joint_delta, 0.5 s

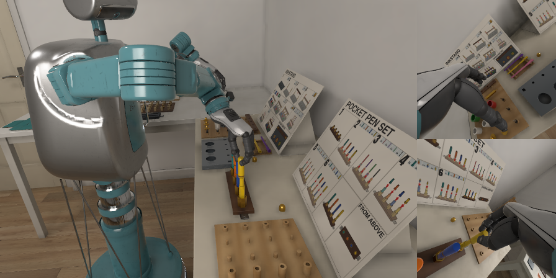R joints 111 47 -112 123 -121 102 -50, 471 -280 154, 3 -7 -100, 58 -81 8, 8, tips 15 35 124, 24 57 126, 6 59 125. L joints 51 48 -23 144 52 -115 56, 409 238 225, 0 0 -100, -100 0 0, 96, tips 15 12 123, 21 -106 124, 4 -106 125. Torso joints 286. Base. Camera 388 -909 492, 0 92 -40, 100 -3 -7

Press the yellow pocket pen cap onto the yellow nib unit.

R530413451399642528675492t501509497i499495499m500495498 L501500501500502499501500 B500500500
